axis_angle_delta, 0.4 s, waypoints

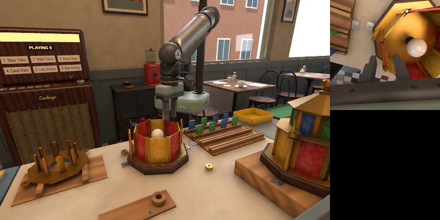R 503 211 132, 1 0 -100, 97 -23 1, 32. Base. Camera 1059 485 362, -84 -45 -32, -46 89 -2

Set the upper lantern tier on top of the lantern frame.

position: 4.1 -5.9 2.0; rotation: 0.27 -0.20 0.94 23.6
base: 0.0 0.0 0.0
